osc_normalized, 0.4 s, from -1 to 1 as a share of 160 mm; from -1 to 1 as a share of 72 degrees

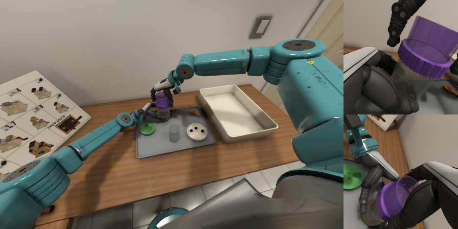R 575 -173 945, 0 0 -100, 77 63 0, 85, tips 15 -3 124, 21 97 125, 4 97 125. L 579 -170 867, -21 -86 -47, -97 24 0, 59, tips 15 -8 124, 21 -82 126, 4 -82 125. Base. Head -24 47. Camera 152 -33 1333, 62 -28 -73, -41 -91 0

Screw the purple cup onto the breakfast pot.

[-0.002, 0.001, 0.001, 0.005, -0.002, 0.441, -0.51, -0.002, 0.050, 0.001, 0.000, -0.041, 0.000, 0.000, -0.049, 0.000, 0.000, 0.000, 0.000, 0.000, 0.000, 0.000, 0.08, 0.000, 0.000, 0.000, 0.000, 0.000, 0.000, 0.000, 0.000, 0.000, 0.000, 0.000, 0.000, 0.000, 0.000]
